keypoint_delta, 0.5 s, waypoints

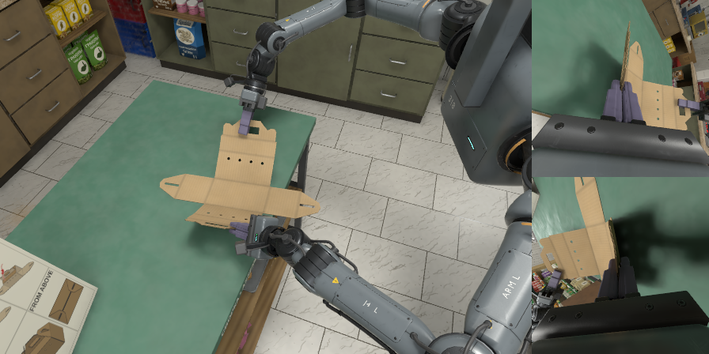R -84 816 873, -26 76 -59, 16 64 75, 6. L -89 813 515, -67 49 56, 16 -64 75, 6. Base. Camera 919, -1 77 64, 100 2 0

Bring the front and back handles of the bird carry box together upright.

R476442385527567623527539624 L519449596485549419485521419 B500500500
